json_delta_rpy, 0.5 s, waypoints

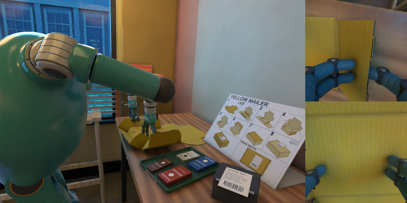R 461 -60 18, 1 1 -100, 15 99 1, 102, tips 0 -61 145, 12 60 146, -12 57 146. L 501 209 32, -2 -12 -99, 18 98 -12, 10, tips 0 16 131, 12 -10 131, -12 -10 132. Base. Camera -39 -792 401, 56 80 -20, 82 -57 3

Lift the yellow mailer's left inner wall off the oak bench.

{"right": {"position": {"x": -3.2, "y": -1.9, "z": -15.6}, "rotation": {"roll": -0.6, "pitch": 0.6, "yaw": 0.8}, "grip": 0.78, "thumb": {"thumb_x": 0.0, "thumb_y": 2.7, "thumb_z": 0.9}, "index": {"index_x": 0.0, "index_y": -1.7, "index_z": 0.5}, "middle": {"middle_x": 0.0, "middle_y": 0.7, "middle_z": 0.7}}, "left": {"position": {"x": 1.1, "y": 0.3, "z": -1.4}, "rotation": {"roll": 0.1, "pitch": 0.1, "yaw": 0.0}, "grip": 0.00, "thumb": {"thumb_x": 0.0, "thumb_y": -19.0, "thumb_z": -13.6}, "index": {"index_x": 0.0, "index_y": 15.2, "index_z": -9.9}, "middle": {"middle_x": 0.0, "middle_y": 14.2, "middle_z": -10.1}}, "base": {"forward": 0.0, "left": -0.1, "turn_left": 0.0}}
